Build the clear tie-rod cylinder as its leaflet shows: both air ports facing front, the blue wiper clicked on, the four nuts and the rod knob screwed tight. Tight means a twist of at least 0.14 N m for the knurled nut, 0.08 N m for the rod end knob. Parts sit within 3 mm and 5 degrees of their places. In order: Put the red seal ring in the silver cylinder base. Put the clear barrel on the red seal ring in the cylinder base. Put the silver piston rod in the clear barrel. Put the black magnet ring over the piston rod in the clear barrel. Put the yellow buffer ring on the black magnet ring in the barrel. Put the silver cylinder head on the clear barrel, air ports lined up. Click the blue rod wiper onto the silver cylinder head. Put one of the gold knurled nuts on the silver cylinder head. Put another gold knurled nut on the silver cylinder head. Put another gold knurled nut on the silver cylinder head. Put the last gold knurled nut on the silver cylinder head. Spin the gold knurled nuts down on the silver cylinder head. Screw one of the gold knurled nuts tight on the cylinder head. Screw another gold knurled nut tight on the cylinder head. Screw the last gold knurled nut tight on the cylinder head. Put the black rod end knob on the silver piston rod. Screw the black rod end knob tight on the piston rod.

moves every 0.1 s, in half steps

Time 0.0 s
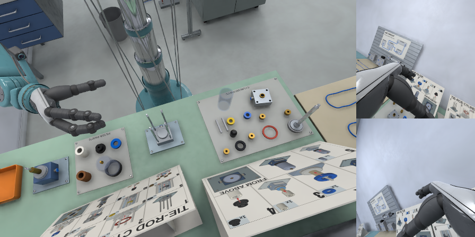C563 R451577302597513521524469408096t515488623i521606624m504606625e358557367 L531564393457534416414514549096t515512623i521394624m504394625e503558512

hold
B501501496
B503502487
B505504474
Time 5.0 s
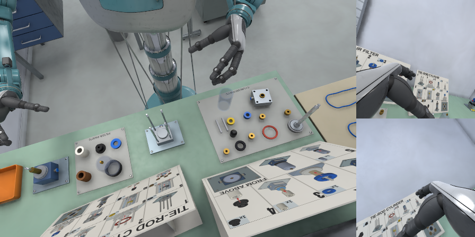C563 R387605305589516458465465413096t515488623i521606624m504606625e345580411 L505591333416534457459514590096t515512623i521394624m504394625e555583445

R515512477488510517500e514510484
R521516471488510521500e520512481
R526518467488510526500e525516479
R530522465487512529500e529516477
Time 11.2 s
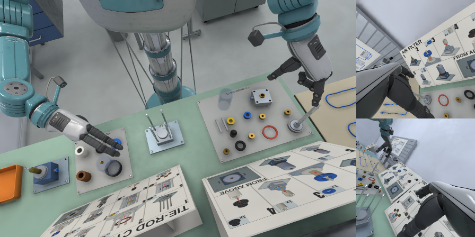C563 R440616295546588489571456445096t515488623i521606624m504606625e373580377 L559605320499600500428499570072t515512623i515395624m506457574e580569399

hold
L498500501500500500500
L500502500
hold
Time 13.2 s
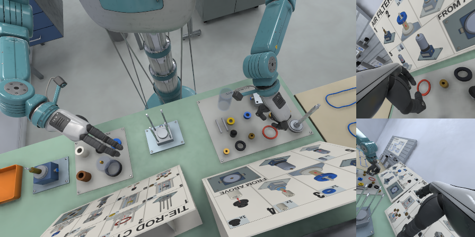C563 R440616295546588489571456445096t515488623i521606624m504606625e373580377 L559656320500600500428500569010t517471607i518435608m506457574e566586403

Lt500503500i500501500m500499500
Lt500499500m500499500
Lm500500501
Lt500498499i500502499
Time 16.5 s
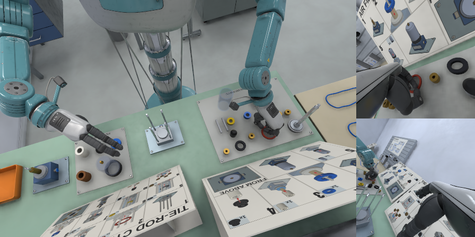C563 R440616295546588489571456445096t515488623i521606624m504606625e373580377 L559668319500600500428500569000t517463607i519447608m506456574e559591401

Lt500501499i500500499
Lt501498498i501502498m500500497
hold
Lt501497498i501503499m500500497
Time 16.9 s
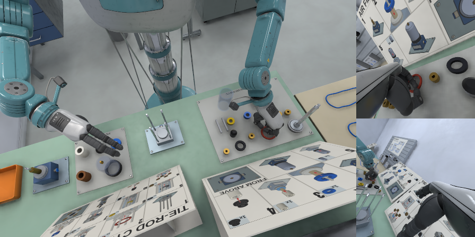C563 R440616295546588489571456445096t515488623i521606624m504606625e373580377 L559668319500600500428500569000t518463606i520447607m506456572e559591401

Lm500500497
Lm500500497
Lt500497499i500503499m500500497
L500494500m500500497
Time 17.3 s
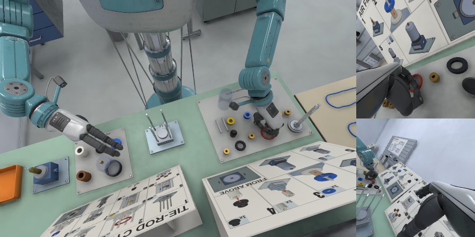C563 R440616295546588489571456445096t515488623i521606624m504606625e373580377 L558668319500600500428500569000t518463606i520447607m506456568e559591401

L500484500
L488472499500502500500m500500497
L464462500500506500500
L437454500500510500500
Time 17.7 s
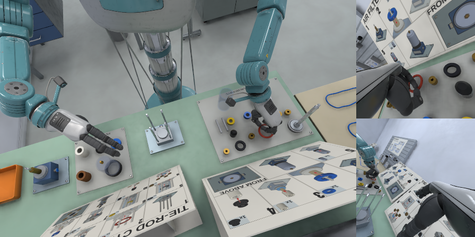C563 R440616295546588489571456445096t515488623i521606624m504606625e373580377 L554662319500600500429500571000t517463606i519447608m506456565e560590402

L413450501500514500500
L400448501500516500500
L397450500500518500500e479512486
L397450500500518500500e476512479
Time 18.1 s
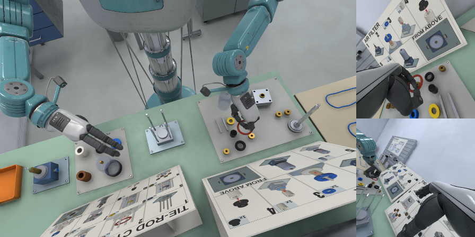C563 R440616295546588489571456445096t515488623i521606624m504606625e373580377 L533651319500600500438500579000t517463606i519447608m506456565e557592401

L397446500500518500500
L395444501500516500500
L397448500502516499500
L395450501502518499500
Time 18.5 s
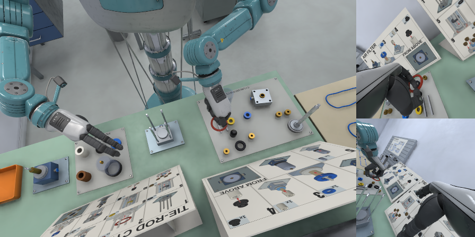C563 R440616295546588489571456445096t515488623i521606624m504606625e373580377 L512640319501600500448501586000t517463606i519447608m506456565e549596396

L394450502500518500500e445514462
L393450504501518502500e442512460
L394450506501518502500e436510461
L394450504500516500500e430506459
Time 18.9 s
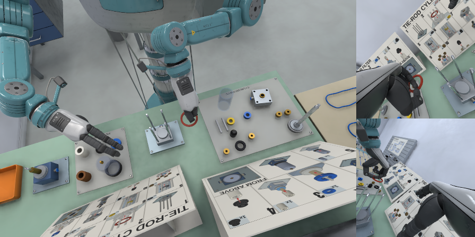C563 R440616295546588489571456445096t515488623i521606624m504606625e373580377 L489629320500600500460500592000t517463606i519447608m506456565e537599389

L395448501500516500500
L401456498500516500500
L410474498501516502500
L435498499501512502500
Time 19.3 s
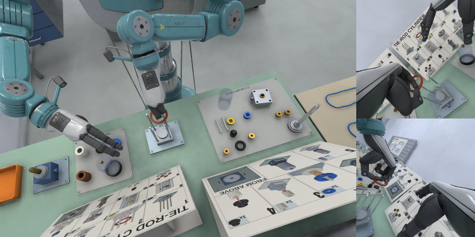C563 R439616295546588489571456445096t515488623i521606624m504606625e373580377 L470622320500600500470500595000t517463606i519447608m506456565e522598381

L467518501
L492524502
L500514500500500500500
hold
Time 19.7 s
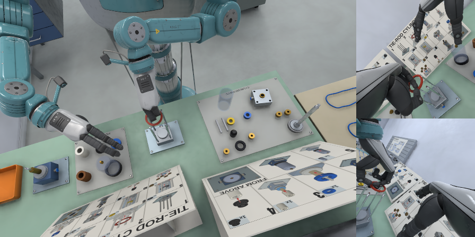C563 R440616295546588489571456445096t515488623i521606624m504606625e373580377 L467625320500600500471500596000t517463606i519447608m506456565e519599381

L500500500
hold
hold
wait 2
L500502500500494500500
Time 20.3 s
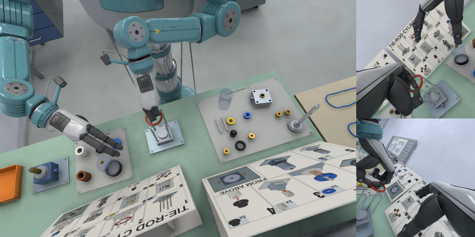C563 R440616295546588489571456445096t515488623i521606624m504606625e373580377 L467625320500600500471500596000t517463606i519447608m506456565e519599381

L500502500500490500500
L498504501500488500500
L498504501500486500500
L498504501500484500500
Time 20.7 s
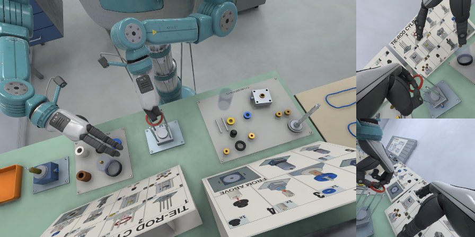C563 R440616295546588489571456445096t515488623i521606624m504606625e373580377 L467626320500600500463500593000t517463606i519447608m506456565e517599382

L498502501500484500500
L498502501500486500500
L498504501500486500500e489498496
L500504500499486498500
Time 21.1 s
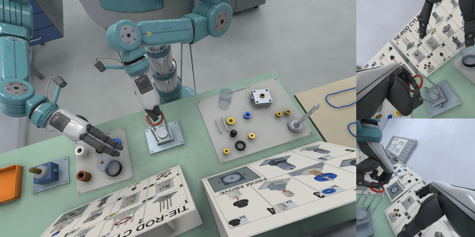C563 R440616295546588489571456445096t515488623i521606624m504606625e373580377 L467627320500600500454500589000t517463606i519447608m506456565e514599382

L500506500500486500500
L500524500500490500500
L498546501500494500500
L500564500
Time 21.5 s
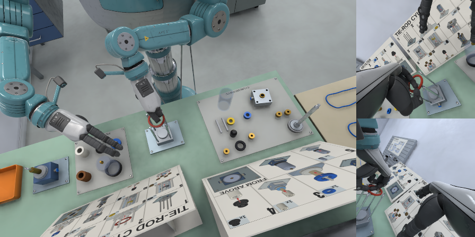C563 R440616295546588489571456445096t515488623i521606624m504606625e373580377 L467632320501600500447500585000t517463606i519447608m506456565e512599383

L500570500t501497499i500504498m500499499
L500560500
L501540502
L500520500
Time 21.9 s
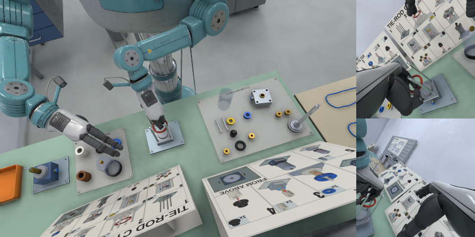C563 R440616295546588489571456445096t515488623i521606624m504606625e373580377 L467644320501600500447500585000t518464606i519447608m506455564e512600386

hold
hold
hold
Lt500498500i500502499
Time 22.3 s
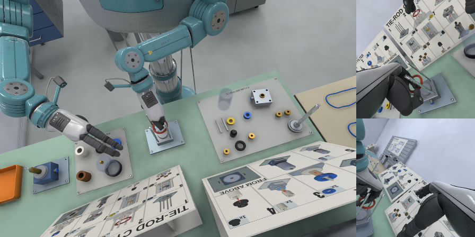C563 R440616295546588489571456445096t515488623i521606624m504606625e373580377 L467644320500600500447500585000t518464606i519447608m506455564e512600386

Lt499500500i500501500
Lt500501500i500499500
Lt500502500i500498500
Lt501503500i500497500
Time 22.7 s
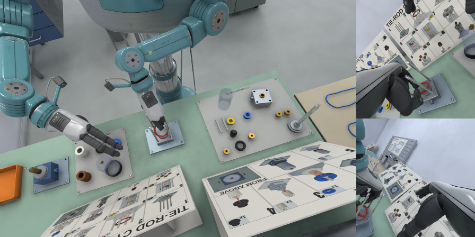C563 R440616295546588489571456445096t515488623i521606624m504606625e373580377 L467644320500600500447500585000t517465607i519446608m506455564e512600386

Lt500506500i499492500m500501503
Lt500503500m500500506
Lt500501500m500500506
Lm500500506
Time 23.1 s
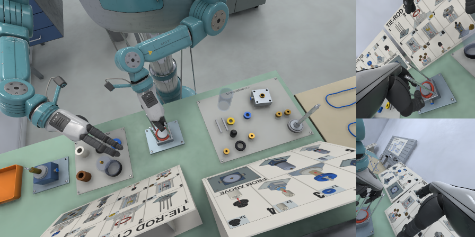C563 R440616295546588489571456445096t515488623i521606624m504606625e373580377 L467644320500600500447500585006t518468607i518439608m506456570e512600386

Lm500500502
L500492500m500500502
L500478500m500500502
L500458500e503496487
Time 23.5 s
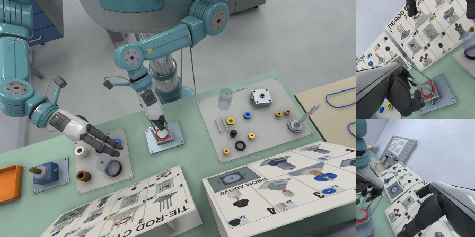C563 R440616295546588489571456445096t515488623i521606624m504606625e373580377 L467641320500600500447500585006t518468607i518438608m507456573e512600386

L501436497
L502424499m500500501
L503424501
L501436502
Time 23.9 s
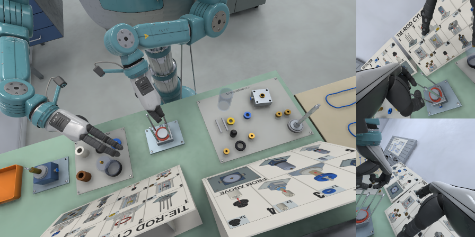C563 R440616295546588489571456445096t515488623i521606624m504606625e373580377 L467626320500600500447500585005t518468607i518438608m507456574e512599382

L498458501
L498478501
hold
L500498500
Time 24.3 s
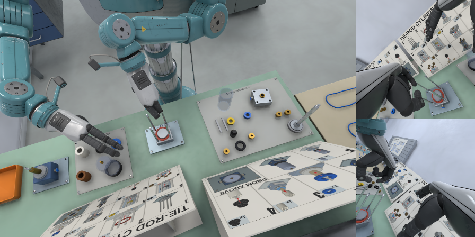C563 R440616295546588489571456445096t515488623i521606624m504606625e373580377 L467622320500600500447500585005t518468607i518438608m507456574e510598381

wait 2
Lt500501501i500498502m500500501
Lt500506508i499490511m499499512
Lt500521517i499474518m498490532
Lt500536516i501465514m498462547
Lt499534509i504470505m498441538
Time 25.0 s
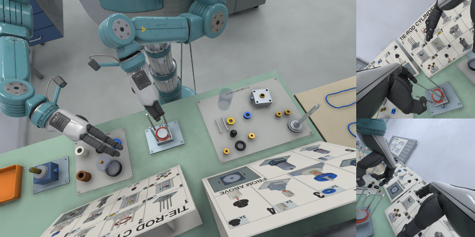C563 R440616295546588489571456445096t515488623i521606624m504606625e373580377 L467622320500600500447500585043t518487623i517413626m505447607e510598381

Lt498525500m500455519
Lt498511498i503492498m500474502
Lm500488499
hold
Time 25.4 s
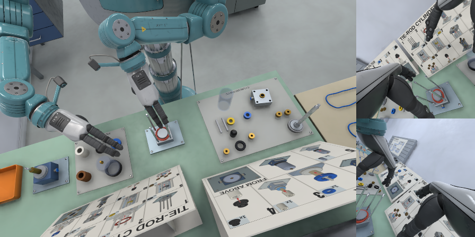C563 R440616295546588489571456445096t515488623i521606624m504606625e373580377 L467622320500600500447500585096t516511623i521395624m504398625e510598381

hold
L508490503498498501500t500495501i500506501m500509500
L519482506496494504500t500490501i500511501m500512500
L543494519491488509500t500488501i500512501m500512500
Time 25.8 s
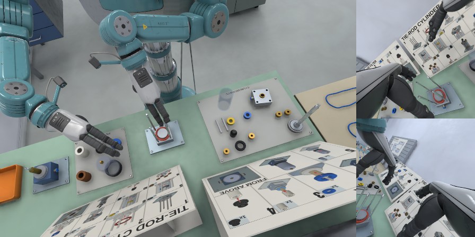C563 R439616295546588489571456445096t515488623i521606624m504606625e373580377 L469620321499600498445501584090t516507624i521401625m504402625e512599381

L567512531484480513500t499496501i500501500m500500501e567520554
L586524542481476516500t500489501i500506501m500503500e589520574
L595528547479474517500t500496500i500504500m500505500e596512589
L597528547479474517500t500499499i500503499m500504499
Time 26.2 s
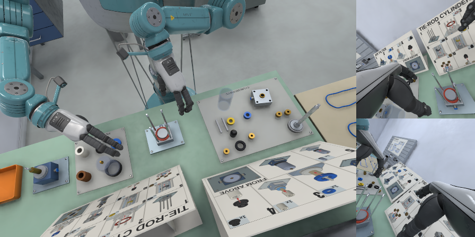C563 R440616295546588489571456445096t515488623i521606624m504606625e373580377 L485624328489598485433504574073t515496625i521409626m504407625e528602396

L597528546479474517500t500501499i500501499m500503500
L595530542478474518500t500497500i500502500m500502500
L595530542478474518500t500484500i500510501m500507500e587464593
L595528542479474517500t500498500i500503500m500501500e584454588
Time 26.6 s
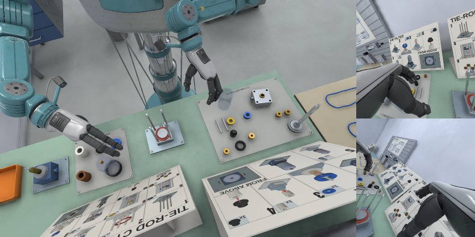C563 R440616295546588489571456445096t515488623i521606624m504606625e373580377 L504630337481593467419504559066t515493625i521412626m504412625e547598416

L594526540479474517500t500503500i500499500m500499500e574446581
L586526538481476516500e561446572
L574524532483480515500i500497500e545452558
L555516521487484511500e530466541
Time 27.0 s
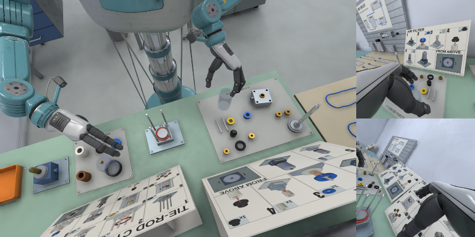C563 R440616295546588489571456445096t515488623i521606624m504606625e373580377 L522635344477584452411501545069t515495625i521411626m504411625e560587431

L534510514492490506500
L517506507
hold
hold
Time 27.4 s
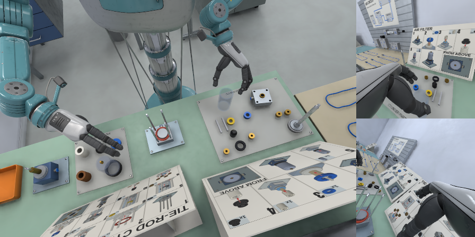C563 R440616295546588489571456445096t515488623i521606624m504606625e373580377 L527636346477582448409500541070t515495625i521411626m504411625e562584435

hold
hold
L497514499500498500500
L497530499
L499542498
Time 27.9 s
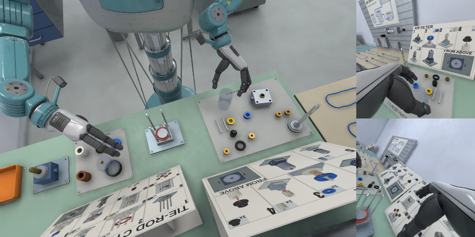C563 R440616295546588489571456445096t515488623i521606624m504606625e373580377 L526640345477582447408500540070t515495625i521411626m504411625e560585435

L499546498
L498540501e490508494
L498530501
L500516500
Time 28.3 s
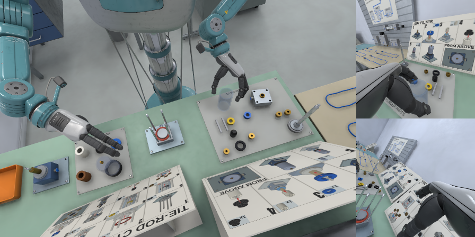C563 R440616295546588489571456445096t515488623i521606624m504606625e373580377 L526648345477582447408500540070t515495625i521411626m504411625e558587434

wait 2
Li500502500m500503500
Lt500498500i500504500m500505500
Li500504500m500505500
Li500504500m500505500
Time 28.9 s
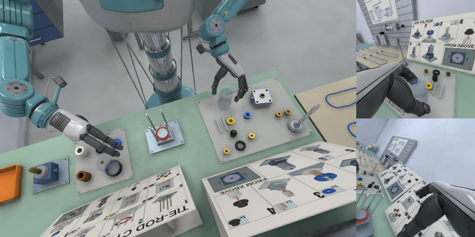C563 R440616295546588489571456445096t515488623i521606624m504606625e373580377 L526648345477582447408500540064t515494625i521414626m504416625e558587434

Lt500498500i500504500m500505500
Lt500497500i500504500m500505500
Li500504500m500505500
Lt500497500i500505500m500505500
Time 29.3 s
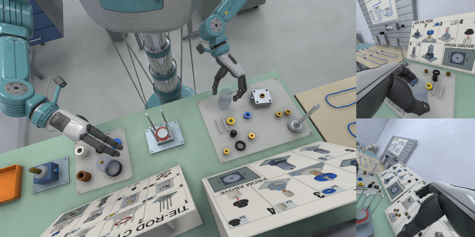C563 R440616295546588489571456445096t515488623i521606624m504606625e373580377 L526648345477582447408500540056t515492625i521419626m504422625e558587434

Lt500497500i500505500m500505500
Li500505500m500505500
Lt500497500i500505500m500505500
Lt500497500i500505500m500505500
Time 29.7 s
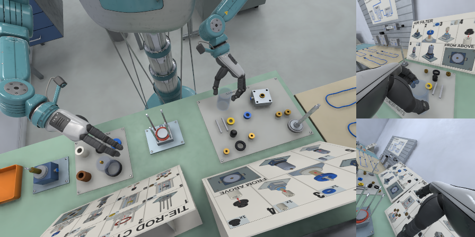C563 R440616295546588489571456445096t515488623i521606624m504606625e373580377 L526648345477582447408500540047t516488625i521425626m504427625e558587434

Lt500496500i500506500m500505500
Lt500495500i500506500m500505500
Lt500499500i500501500m500501500
Lt500492499i500504499m500502499
Lt500486498i500507498m500503498
Lt501482497i500510497m500505498
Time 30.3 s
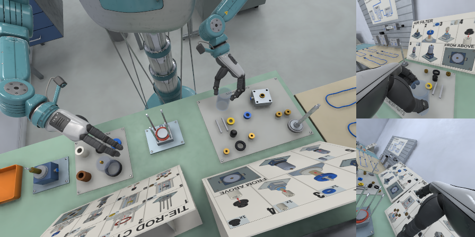C563 R440616295546588489571456445096t515488623i521606624m504606625e373580377 L526648345477582447408500540042t515486625i521429625m504430625e558587434

hold
Lt501482497i499512497m500508498
hold
hold
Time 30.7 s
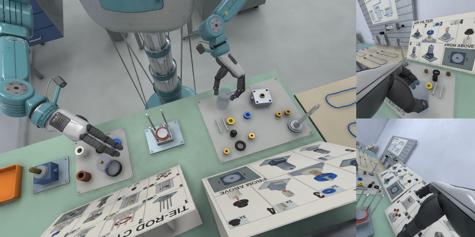C563 R440616295546588489571456445096t515488623i521606624m504606625e373580377 L526648345477582447408500540041t515486624i521429625m504431625e558587434

L501482502
L501464502
L497444499500502500500
L490432494500504500500e520488495
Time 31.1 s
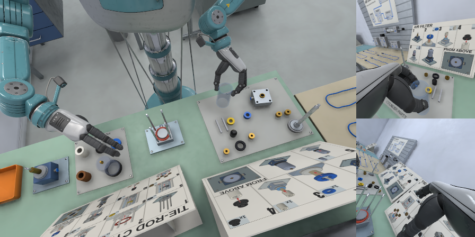C563 R440616295546588489571456445096t515488623i521606624m504606625e373580377 L526639345477582448409500541041t515486624i521430625m504431625e560585435

L472428485500512500500e519496479
L454430471500522500500e513506467
L436436461500530500500e503516452
L424440455500534500500e496520439
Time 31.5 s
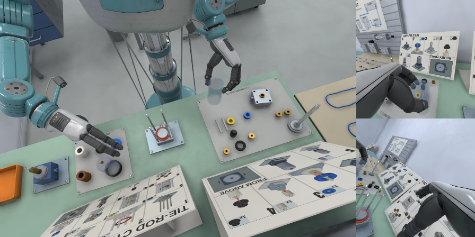C563 R440616295546588489571456445096t515488623i521606624m504606625e373580377 L515625339469582452417500555041t515486624i521430625m504431625e562586428

L420446453500536500500e492524430
L420448453500538500500e487524426
L420448453500538500500e483522421
L418446452499538503500e476518416
